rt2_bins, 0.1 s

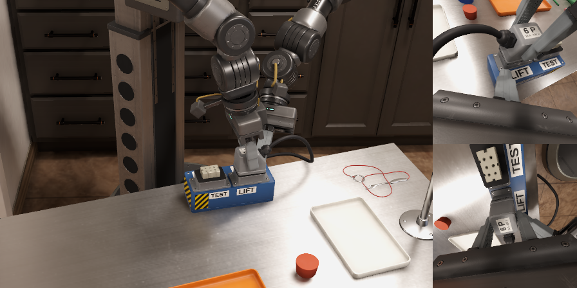R 476 -392 110, 16 10 -98, -76 65 -6, 41. L 474 -337 70, 27 -75 -61, -94 -34 0, 0. Camera 1022 -1336 927, -45 67 -59, 82 57 3

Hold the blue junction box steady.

0 128 128 127 134 134 128 182 128 128 128 128 128 128 255
